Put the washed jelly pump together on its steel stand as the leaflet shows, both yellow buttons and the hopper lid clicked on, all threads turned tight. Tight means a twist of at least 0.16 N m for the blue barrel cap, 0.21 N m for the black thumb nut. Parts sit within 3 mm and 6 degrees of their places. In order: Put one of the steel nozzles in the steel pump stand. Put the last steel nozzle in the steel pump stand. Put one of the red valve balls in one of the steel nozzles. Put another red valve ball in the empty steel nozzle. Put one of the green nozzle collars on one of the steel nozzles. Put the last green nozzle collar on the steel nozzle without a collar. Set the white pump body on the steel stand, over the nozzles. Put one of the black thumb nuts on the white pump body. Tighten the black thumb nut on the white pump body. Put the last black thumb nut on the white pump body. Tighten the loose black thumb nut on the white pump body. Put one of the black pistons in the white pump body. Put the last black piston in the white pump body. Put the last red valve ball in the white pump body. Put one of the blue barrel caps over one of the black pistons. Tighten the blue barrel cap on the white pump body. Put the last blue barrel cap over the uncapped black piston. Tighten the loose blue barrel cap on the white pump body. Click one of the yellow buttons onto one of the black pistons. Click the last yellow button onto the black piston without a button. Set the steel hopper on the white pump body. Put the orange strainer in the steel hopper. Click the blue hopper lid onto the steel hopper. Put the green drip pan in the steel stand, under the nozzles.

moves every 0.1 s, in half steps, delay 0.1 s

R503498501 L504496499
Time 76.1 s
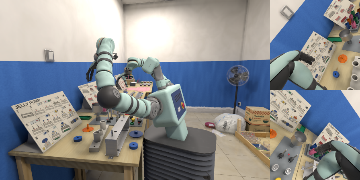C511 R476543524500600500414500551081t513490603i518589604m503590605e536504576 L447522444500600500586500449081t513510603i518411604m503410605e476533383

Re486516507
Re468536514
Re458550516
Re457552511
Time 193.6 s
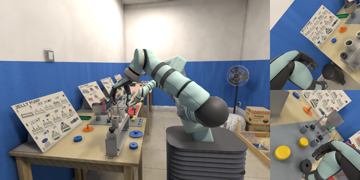C511 R493606538500600499400500498040t513513605i517566605m503566605e559547599 L487541390500600499597500475040t513487604i518435605m503435605e558536345

hold
hold
R501506497501500502500
R499516496503498501500t500501500i500498500m500499500
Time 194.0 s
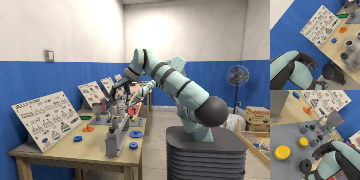C511 R493607538500600500400500498040t513513605i517566605m503566605e558548599 L487541390500600499597500475040t513487604i518435605m503435605e558536345

R501522497i500499500m500500501
R500520500t500506499i500496499m500499500
R501512502t500503500i500497500m500497500
Rt500503500m500498500
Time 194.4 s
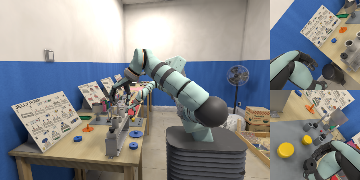C511 R492612538500600500400500497035t513517604i517562605m503565605e557550599 L487541390500600499597500475040t513487604i518435605m503435605e558536345

Rt500499500i500500501
Rt500501500i500499500m500499500
Rt500506499i500496499m500497499
Rt500503500i500495500m500496500
Rt500504500i500495500m500495500
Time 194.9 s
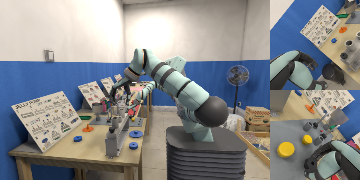C511 R492612538500600500400500497029t513519604i517560605m503562605e557550599 L487541390500600499597500475040t513487604i518435605m503435605e558536345

Rt500498500i500501500
Rm500495500
Rm500495500
Rm500495500
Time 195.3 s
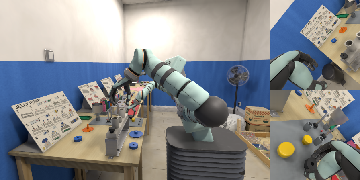C511 R492612538500600500400500497029t513517604i517560605m503557605e557550599 L487541390500600499597500475040t513487604i518435605m503435605e558536345

Rt500505500i500497500m500501500
Rt500508499i500495499m500501499
hold
Rt500507499i500496499m500497499
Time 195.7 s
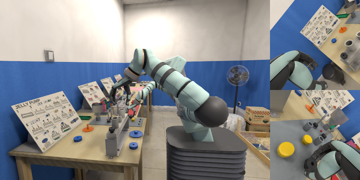C511 R492612538500600500400500497026t513519604i518558605m503558605e557550599 L487541390500600499597500475040t513487604i518435605m503435605e558536345

Rt500507499i500495499m500496499
Rt500508498i500494499m500495499
hold
R502496499t500509498
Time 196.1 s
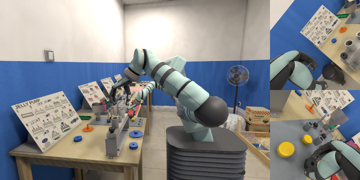C511 R492612538500600500400500497025t513520604i518558605m503556605e557550599 L487541390500600499597500475040t513487604i518435605m503435605e558536345

R501482494500502500500
R500464488500504500500
R495450467501510502500
R490440444500516500500
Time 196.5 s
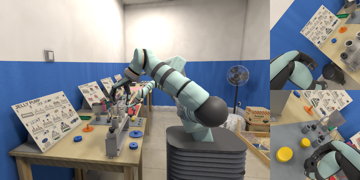C511 R492605534500600500400500501025t513520604i518558605m503556605e554548597 L487541390500600499597500475040t513487604i518435605m503435605e558536345

R484432424500522500500t500510498
R481428409500526500500t501511498i500493499
R481428402500526500500t501512497e415438403
R480430401500528500500t501513497i499492498m501495498
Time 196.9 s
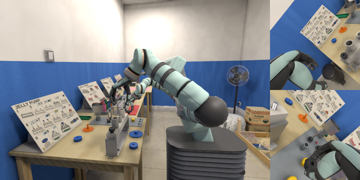C511 R488593518501600500401501517025t513520604i518558605m503556605e541541586 L486541390500600499597500475040t513487604i518435605m503435605e558536345

R480432401501528502500i499491497m501494498
R481434402501528502500t501513497
R484444410498526501500
R486458421498522501500
